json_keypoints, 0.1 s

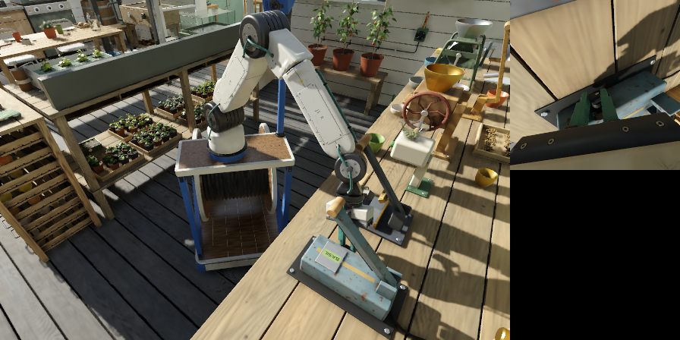R 860 270 35, 47 -5 -88, 67 67 32, 20. Camera 1274 -30 674, -77 9 -63, 13 99 -2
{"arm": {"points": [802.7, 276.9, 140.8, 846.1, 256.8, 28.9, 873.1, 283.8, 41.8]}}

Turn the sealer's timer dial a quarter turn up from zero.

{"arm": {"points": [792.7, 267.5, 134.1, 850.4, 260.1, 28.1, 868.9, 278.7, 40.9]}}
